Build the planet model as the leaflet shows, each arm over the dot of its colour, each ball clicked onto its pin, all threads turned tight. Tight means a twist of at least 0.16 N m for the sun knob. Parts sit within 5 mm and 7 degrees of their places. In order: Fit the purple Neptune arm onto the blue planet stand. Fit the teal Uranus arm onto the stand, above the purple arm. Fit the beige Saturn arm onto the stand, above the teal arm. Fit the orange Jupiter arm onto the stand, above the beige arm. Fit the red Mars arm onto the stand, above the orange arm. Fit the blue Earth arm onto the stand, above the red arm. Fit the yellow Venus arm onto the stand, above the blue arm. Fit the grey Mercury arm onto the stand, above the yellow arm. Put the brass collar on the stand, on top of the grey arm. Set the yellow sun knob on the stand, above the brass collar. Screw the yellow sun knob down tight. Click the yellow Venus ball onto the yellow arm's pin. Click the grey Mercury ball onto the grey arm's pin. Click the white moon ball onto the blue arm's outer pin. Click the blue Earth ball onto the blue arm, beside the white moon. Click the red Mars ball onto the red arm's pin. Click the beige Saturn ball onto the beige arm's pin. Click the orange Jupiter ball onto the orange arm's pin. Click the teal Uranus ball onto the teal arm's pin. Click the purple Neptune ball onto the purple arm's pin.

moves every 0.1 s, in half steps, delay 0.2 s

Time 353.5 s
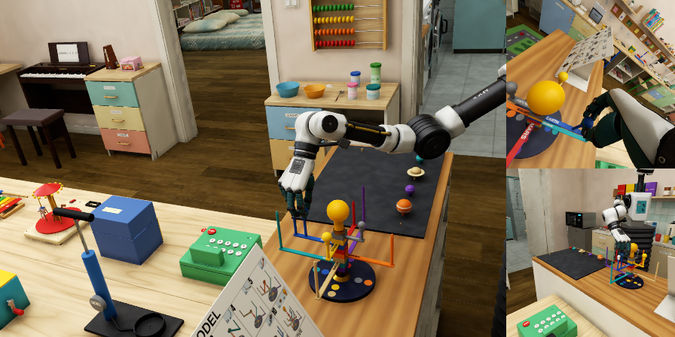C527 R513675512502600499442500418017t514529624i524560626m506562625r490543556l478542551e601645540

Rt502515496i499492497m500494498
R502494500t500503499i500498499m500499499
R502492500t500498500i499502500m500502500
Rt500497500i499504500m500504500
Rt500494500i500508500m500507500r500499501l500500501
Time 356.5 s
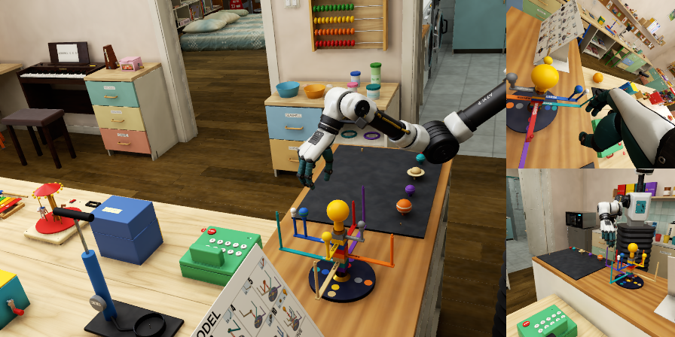C527 R526667537500600500414500449040t515519624i524574626m506574626r490540566l479539560e613658556

B495502437
B494502431
B493502425
B493503422
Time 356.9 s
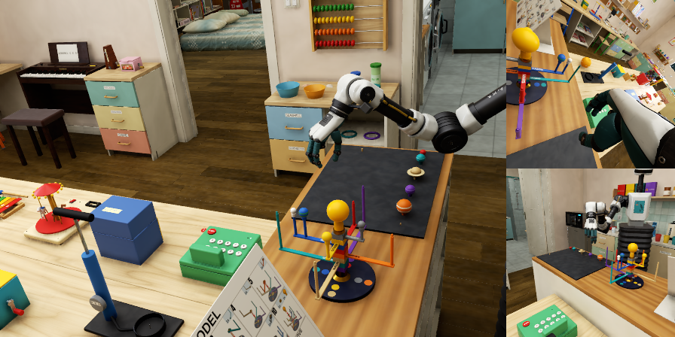C527 R537667567500600500406500466040t515519624i524574626m506574626r490540566l479539560e625658569

B493503420
B493503418
B493502418
B493502419
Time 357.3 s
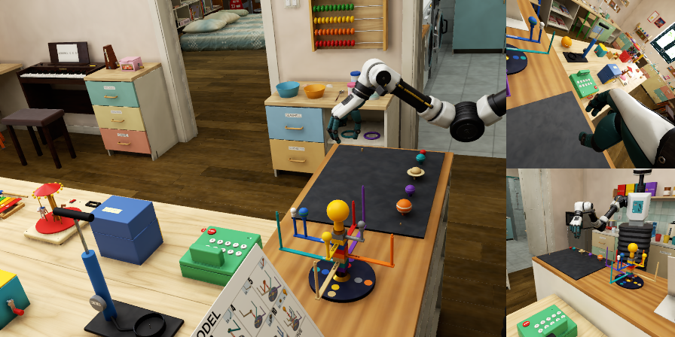C527 R559667603500600500401500489040t515519624i524574626m506574626r490540566l479539560e644658583

B493503420
B493503424
B493502428
B494502434
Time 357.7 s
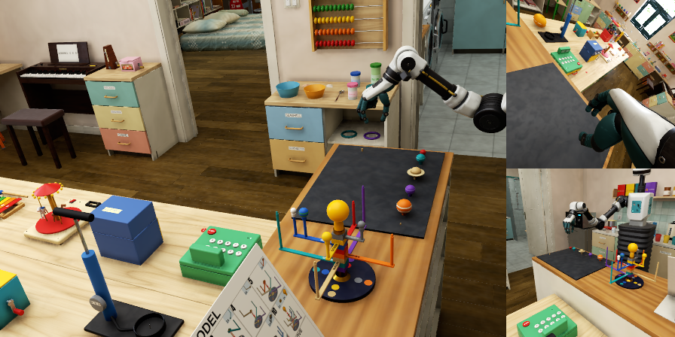C527 R589667633500600500401500513040t515519624i524574626m506574626r490540566l479539560e668658594

B495502439
B496502446
B496501454
B496501462
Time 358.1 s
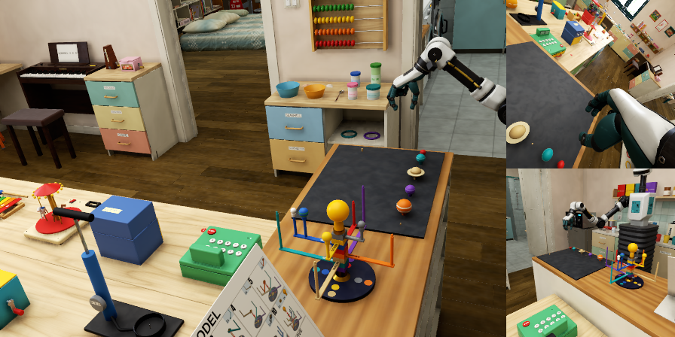C527 R618667651500600500405500532040t515519624i524574626m506574626r490540566l479539560e689658597

B497501471
B499501481
B499500490
hold
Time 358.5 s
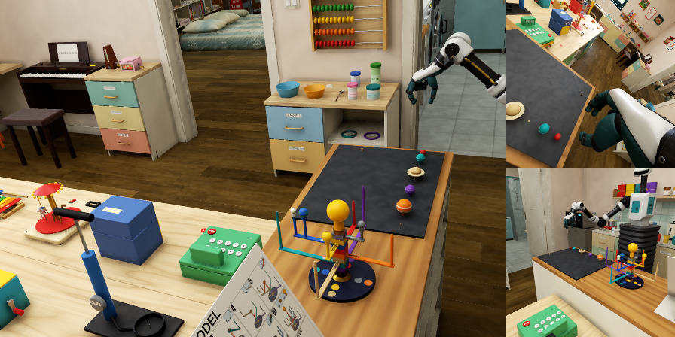C527 R635667658500600500409500542040t515519624i524574626m506574626r490540566l479539560e701658598

hold
hold
hold
R501508496
R501524494
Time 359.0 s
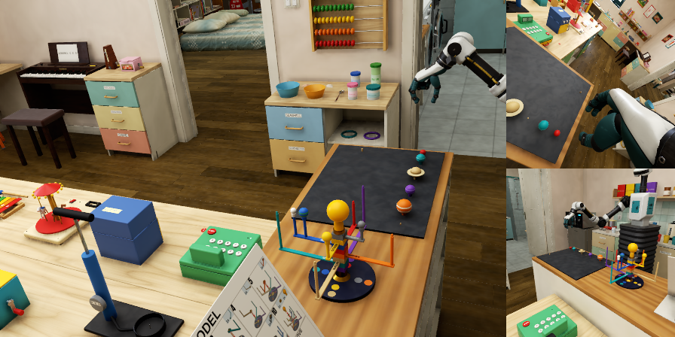C527 R637667659500600500410500543040t515519624i524574626m506574626r490540566l479539560e703658598

R499550494
R499572494
R499598494
R499610494
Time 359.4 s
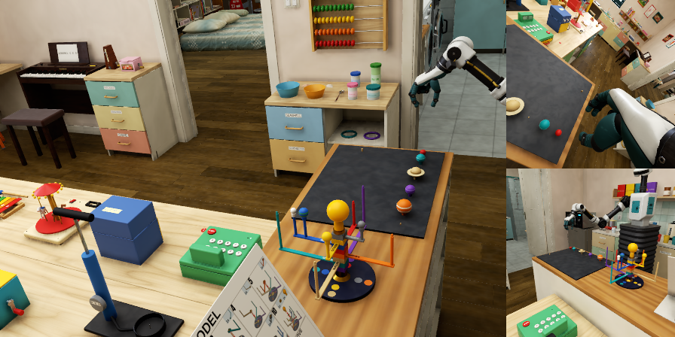C527 R637674659500600500409500542040t515519624i524574626m506574626r490540566l479539560e705662595

R499614494
R499604494
R499586496
R501568496
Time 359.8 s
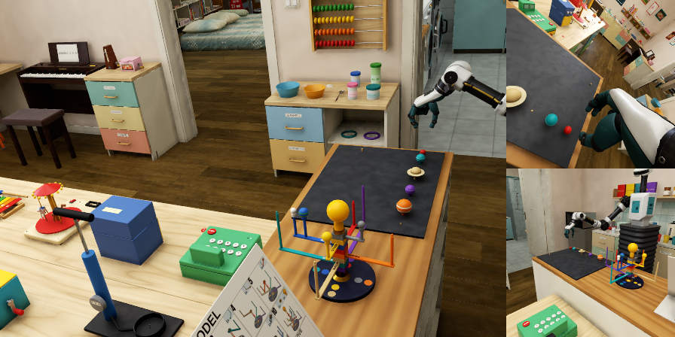C527 R637694658500600500409500542040t515519624i524574626m506574626r490540566l479539560e707667590

R501542496
R501526496
R500510498
hold
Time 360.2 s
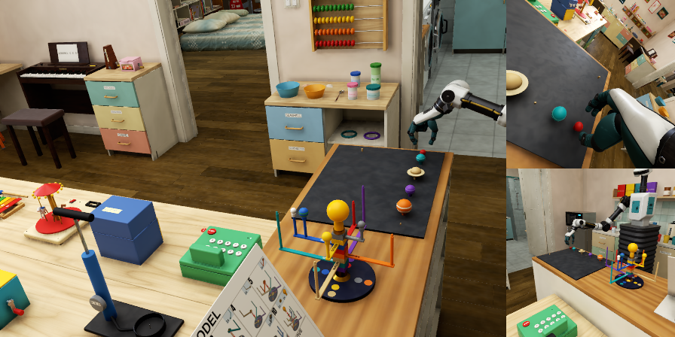C527 R636709658500600500409500542040t515519624i524574626m506574626r490540566l479539560e708670587

hold
R501496496500502500500
hold
hold
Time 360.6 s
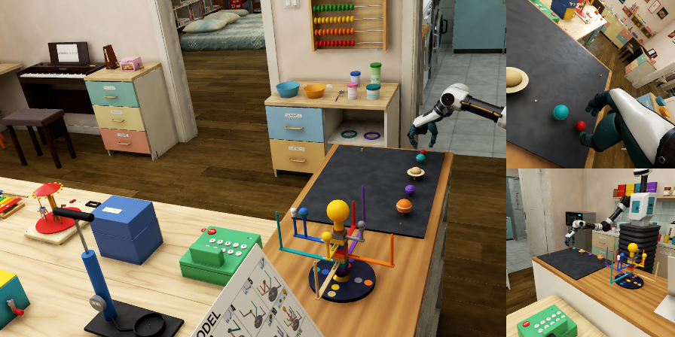C527 R636711658500600500410500543040t515519624i524574626m506574626r490540566l479539560e708670587

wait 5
R502504498t500505500i500494500m500494500
R502516500
R502524500t500505500i500494500m500494500
R500526500t500504500i500494500m500494500
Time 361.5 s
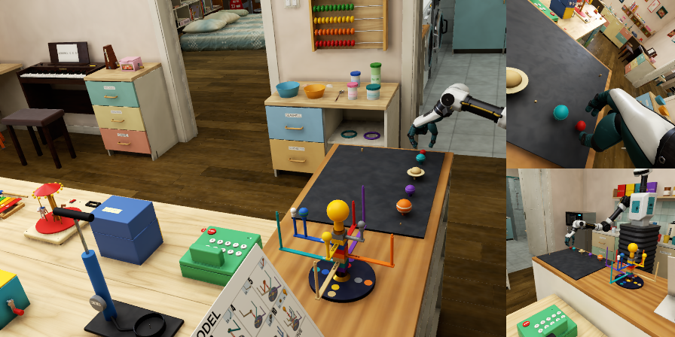C527 R636711658500600500410500543038t515520624i524573626m506573626r490540566l479539560e708670587

R500520498t500504500i500494500m500494500
R501512496t500504500i500494500m500494500
R501504496t500504500i500493500m500494500
Rt500504500i500494500m500494500
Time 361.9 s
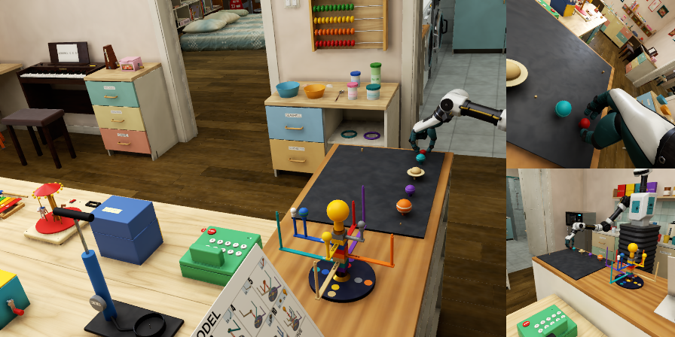C527 R637717658500600500410500543022t515526624i524564626m506564626r490540566l479539560e708670586

Rt499505500i500493500m500494500
Rt500505499i499496499m500497499
Rt501516495i498493497m500494496r500500498l500501498
Rt503526491i497489495m500490494r500500497l501500497
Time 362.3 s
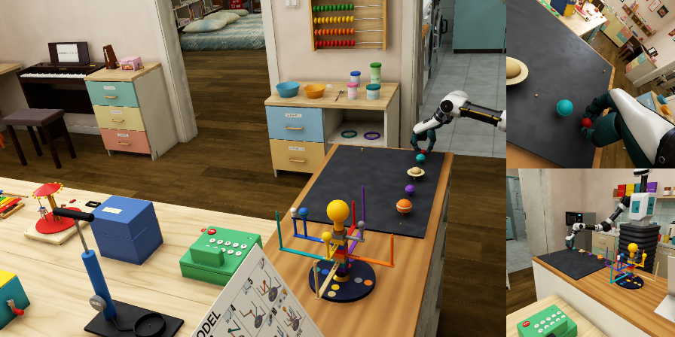C527 R637718658500600500410500543015t515528625i525559626m506559626r490540566l479539560e708670586

Rt503528489i497487494m499488493l501500497
R500492498i497485494m499487493r500500497l501501497
R500482498t503527490m499487494r500500497l501500497
R500462498l500500498
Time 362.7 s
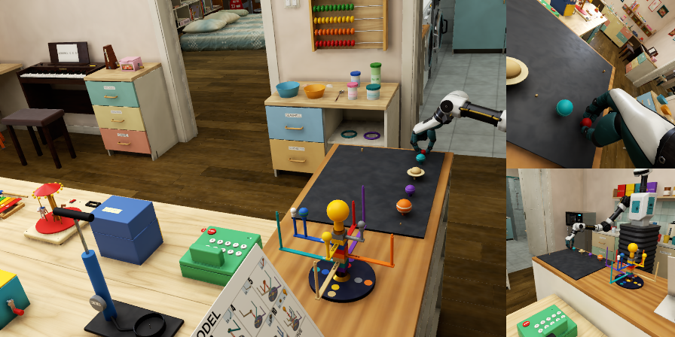C527 R637718658500600500410500543012t515530624i524558626m506558625r491540564l479539557e708670586

R501440496t504527490r500500497l500500498
R503418494
R505398493r499500497l500501498
R506384489500502500500
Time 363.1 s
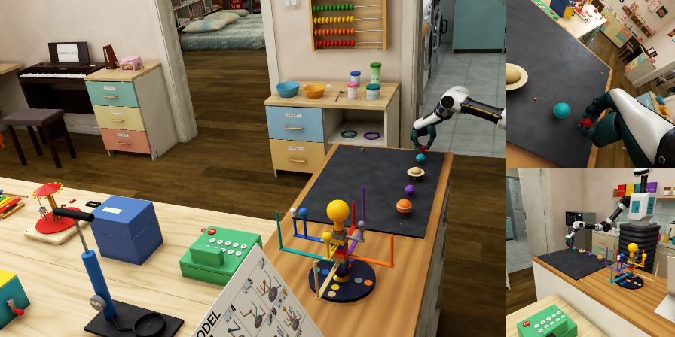C527 R637712658500600500410500543011t514530624i524557625m506557625r491540561l479540554e708670587

R509384483500504500500
R512390478500508500500t505527489r500501499l500501499
R513398474500508500500
R513416474500508500500
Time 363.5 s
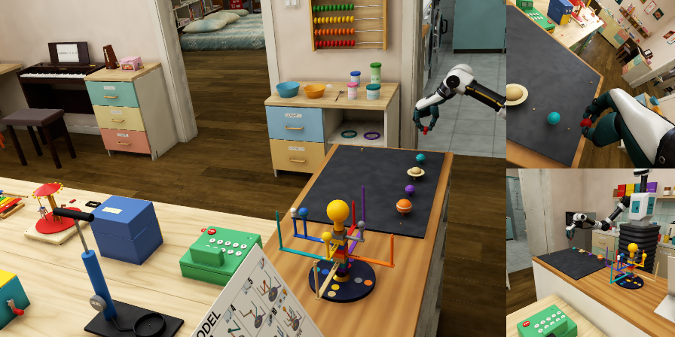C527 R638691656500600501410500545011t514531624i524557625m506557625r490540558l479541552e709668590

R513432474498508500500t506527490r500501499l500501499
R512452478498506500500
R509468483500504500500
R506482489r500502499
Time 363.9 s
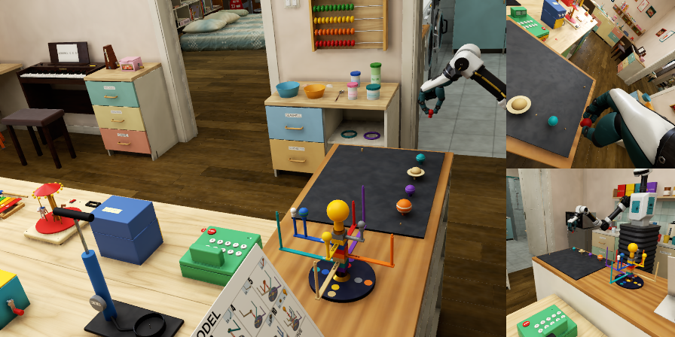C527 R641672651499600500414499550011t515531624i524557625m506557625r490541557l478542551e709667592

R503490494500502500500
hold
R500496498
hold
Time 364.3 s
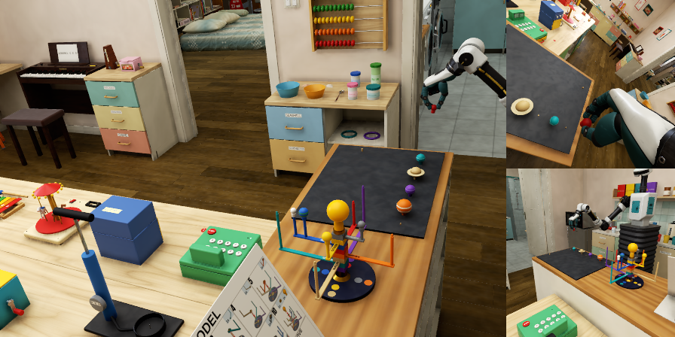C527 R642670650499600501414499552011t515531624i524557625m506557625r490543556l478542551e709667592

hold
B501506505
B501516516
B502528528
B503539538
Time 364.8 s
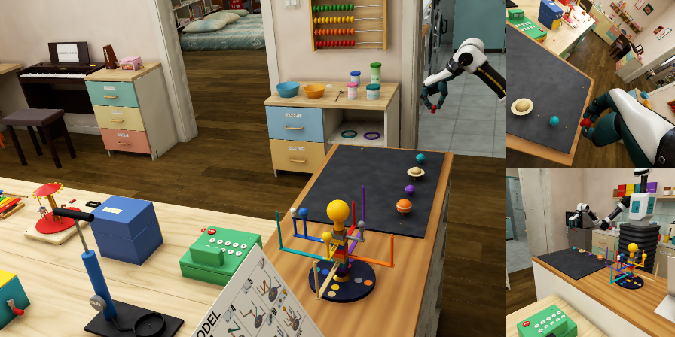C527 R641670649499600500414499551011t515531624i524557625m506557625r490543556l478542551e708667591

B503549546
B503556553
B503562560
B502566565
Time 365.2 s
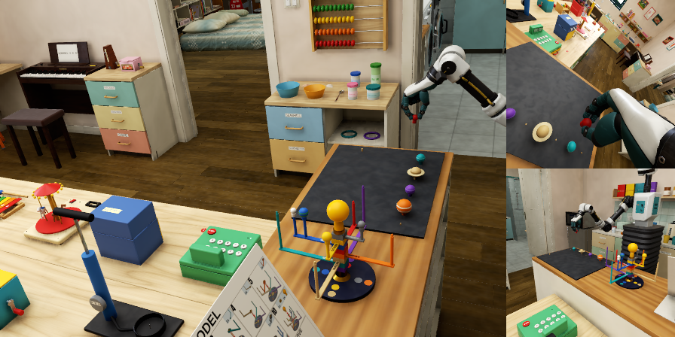C527 R615670628499600500409499542011t515531624i524557625m506557625r490543556l478542551e688667577

B502568566
B503566563
B504563559
B503557555
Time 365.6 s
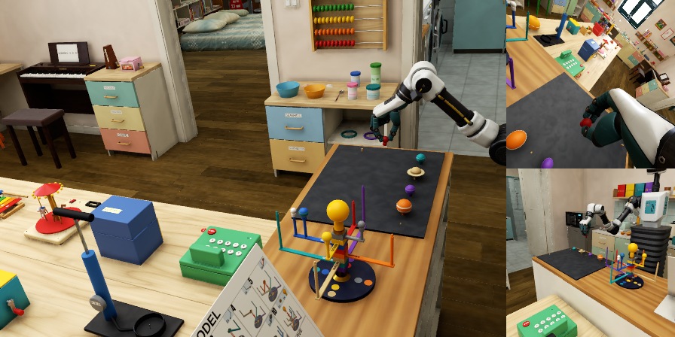C527 R580669588498600500403499524011t515531624i524557625m506557625r490543556l478542551e655667547

B502548548
B502538538
R499504504 B502527527
B501516516
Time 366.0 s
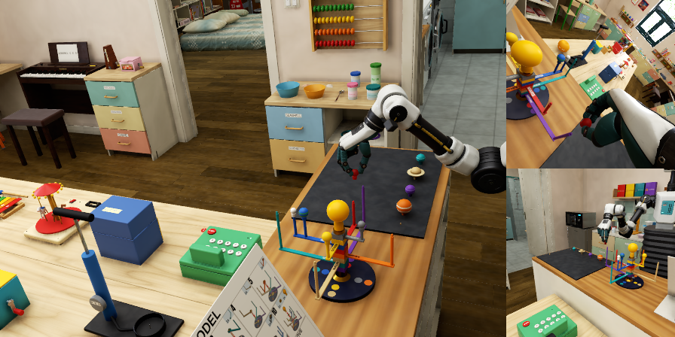C527 R551669543499600501400499508011t515531624i524557625m506557625r490543556l478542551e634667518

hold
hold
hold
hold
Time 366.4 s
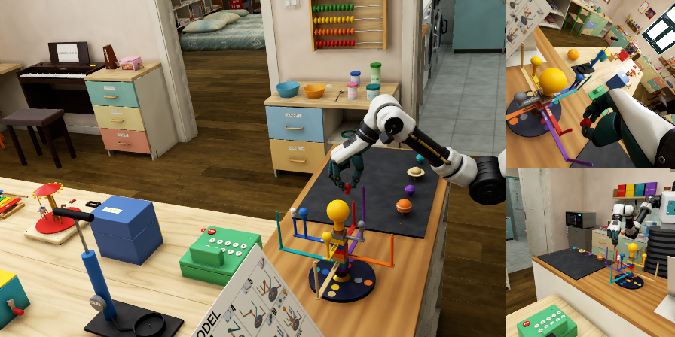C527 R544669529499600500400499502011t515531624i524557625m506557625r490543556l478542551e628667508

hold
hold
hold
Rt506528489m500489495
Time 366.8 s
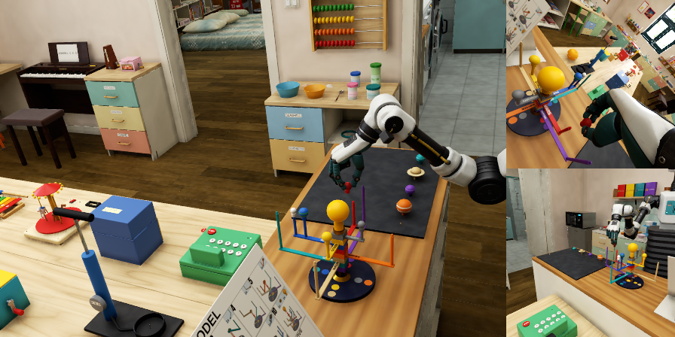C527 R544669530499600500400499503011t515531624i524557625m506557625r490543556l478542551e627667507

hold
hold
hold
R500498490500502500500
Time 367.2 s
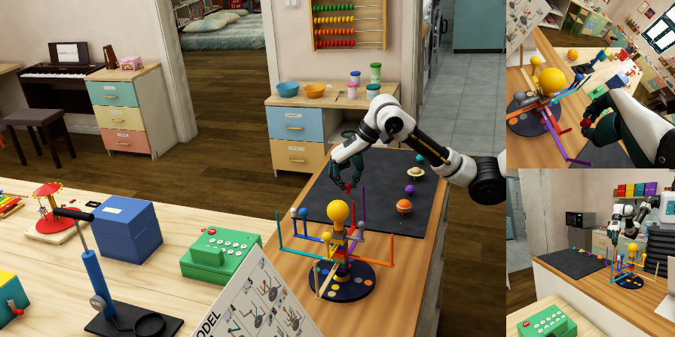C527 R544669529499600500400499503011t516531624i524557625m507557625r490543556l478542551e627667507

R503494484500506498500
R508498479500508498500
R510504479500510498500
R507510485500508498500
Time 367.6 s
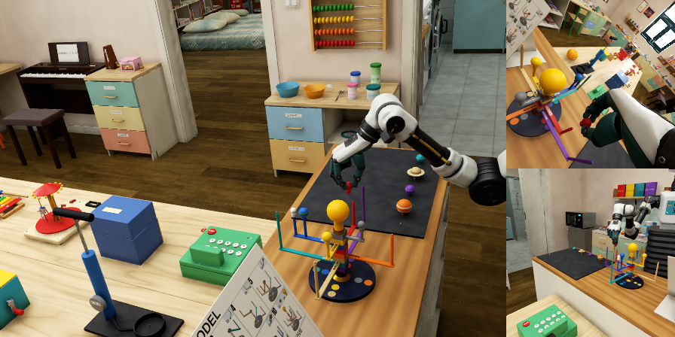C527 R545668528499600500400499504012t516531624i524557625m507557625r490543556l478542551e627667506

R499510492
R494508497
hold
R494504497
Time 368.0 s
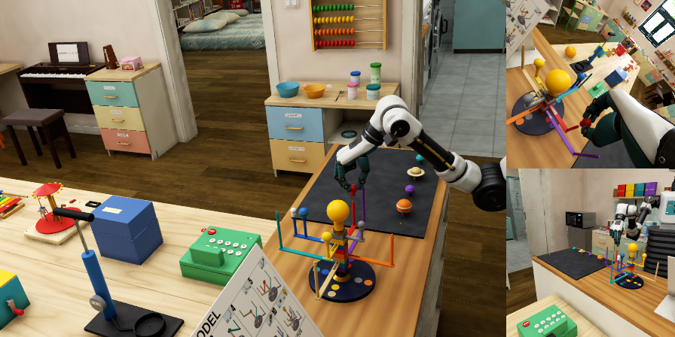C527 R547669525500600500400500509012t516531624i524557625m507557625r490543556l478542551e628669503

hold
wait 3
R492506497
R490508498
R488508498
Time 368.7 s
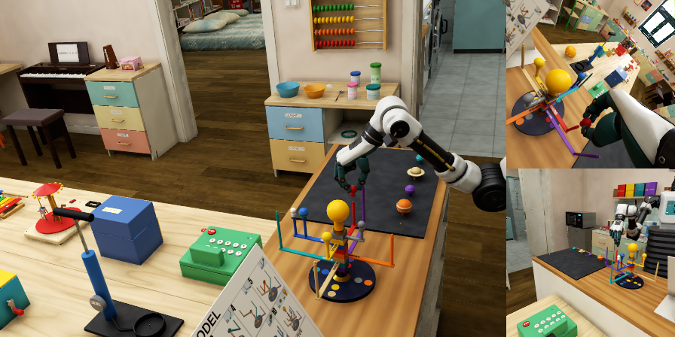C527 R547669525501600500400501509012t516531624i524557625m507557625r490543556l478542551e628669503

hold
hold
hold
hold
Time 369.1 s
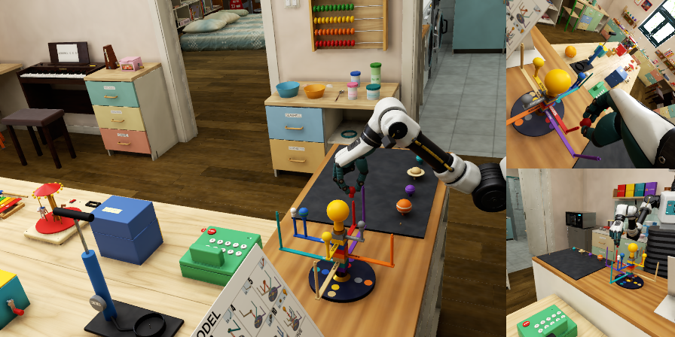C527 R546670525501600500400500509012t516531624i524557625m507557625r490543556l478542551e628669502

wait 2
R496504497
R496506497501500496500
R496508499501500494500
R496510499501500492500
R496512501501502492500
R496514501499502492500
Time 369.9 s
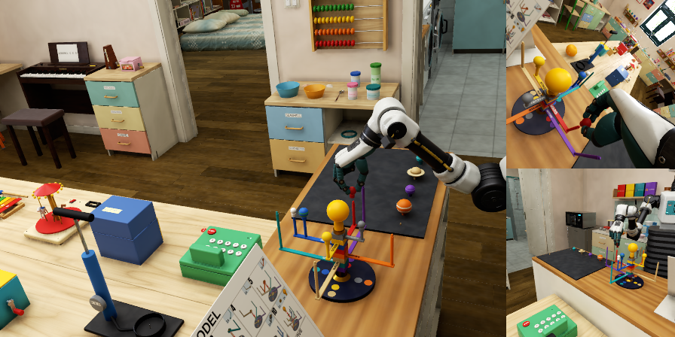C527 R547670526503600500400503509012t516531624i524557625m507557625r490543556l478542551e627669502

R496518499
R496522499500500498500
R496522497
R496516497
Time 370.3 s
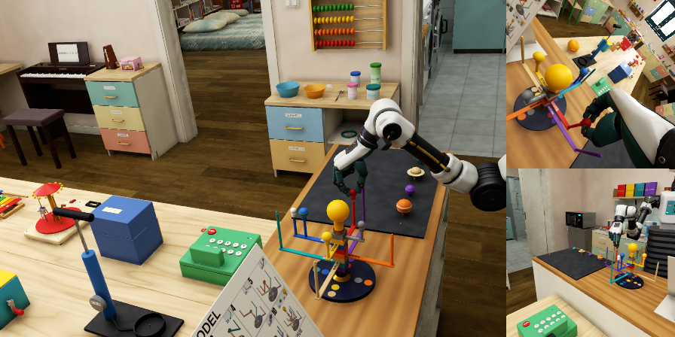C527 R547673526508600500401508510012t516531624i524557625m507557625r490543556l478542551e627668502

R494510497
hold
hold
hold
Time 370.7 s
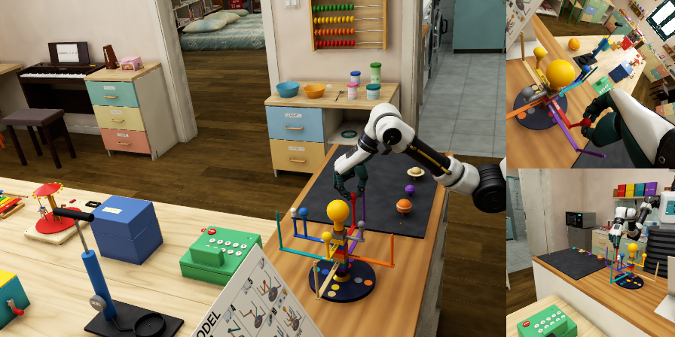C527 R547675526508600500401508510012t516531624i524557625m507557625r490543556l478542551e627669501

R496508499498500502500
R498512500496500501500
R500516502496502501500
R498520502495502503500
R498522502495500503500
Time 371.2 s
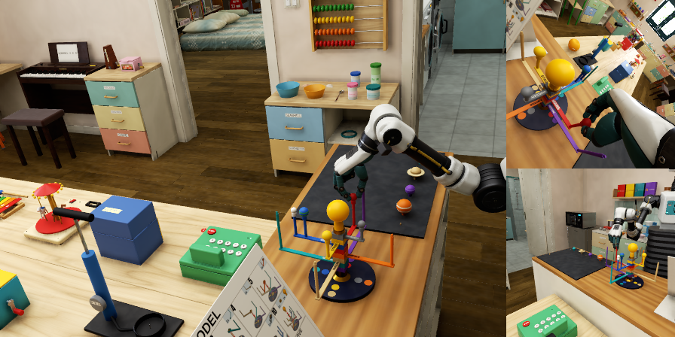C527 R547676526507600499401507509012t516530624i524557625m507557625r490543556l478542551e628669503

R498526500
R496530499
R496530499498500498500
R496530497
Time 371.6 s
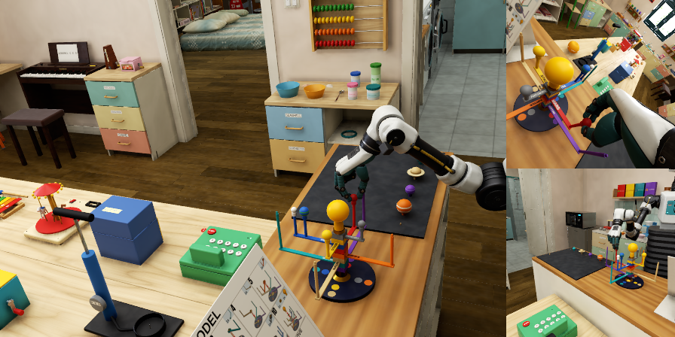C527 R548677527504600496401505510012t516530624i524557625m507557625r490543556l478542551e631670505

R496530497498500498500
Rt502527490m499488494
R497526495
R495514493501500496500
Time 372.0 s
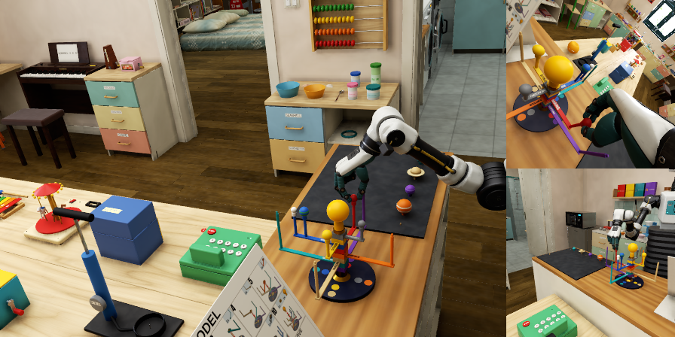C527 R548678527504600496401504510012t516530624i524557625m507557625r490543556l478542551e631670506

R496500491505500495500
R494494489507500493500
R492490488509500496500
R494492491507500497500
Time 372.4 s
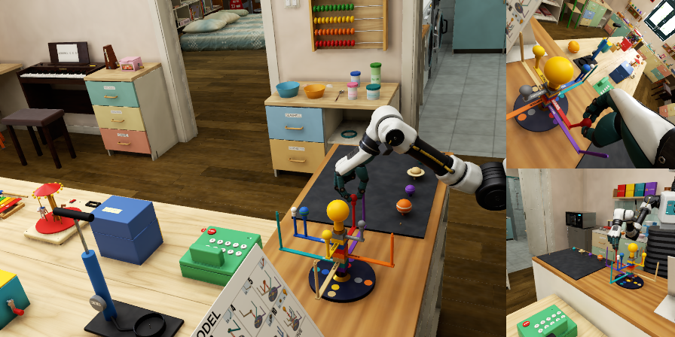C527 R547677527506600497401506510012t515530624i524557625m507557625r490543556l478542551e629670503

hold
hold
hold
hold
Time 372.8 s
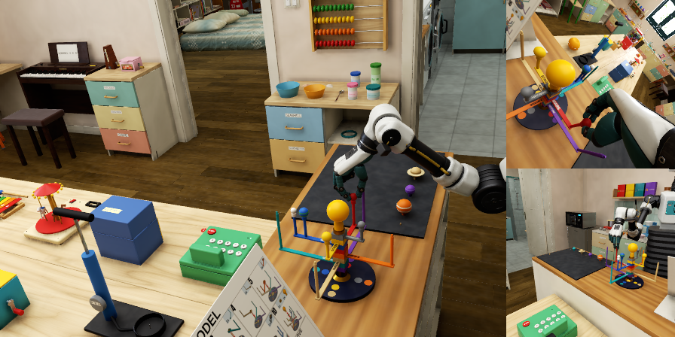C527 R547676526508600501401508510012t515530624i524557625m507557625r490543556l478542551e627669501

R494500499t501514496i498493498m499493497
Rt500499500i500499500m500499500
R496498497t500498500i500502500m500502500
R496498497t500496500i500504500m500504500
R496498497t500491499i501513499m500512499r500499502l500499501
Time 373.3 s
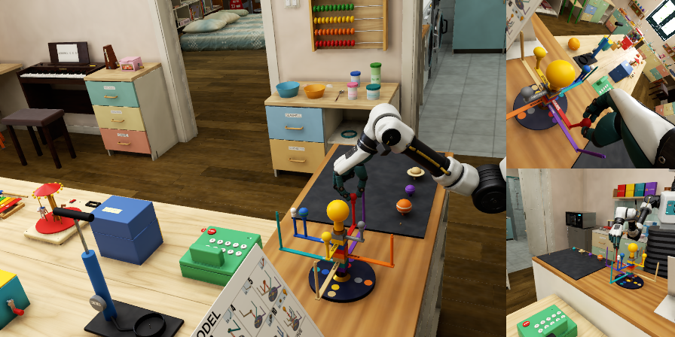C527 R547675526508600501401508510014t515529625i525558626m507558626r490543556l478542551e627669501

R494498497t500481499i499523499m500521499r500497503l501498505
R494490497t500482500i499522500m500522500r500498506l500499503
R494478497t500488500m500516500r500499504l501498505
R498462502500502500500l500500503
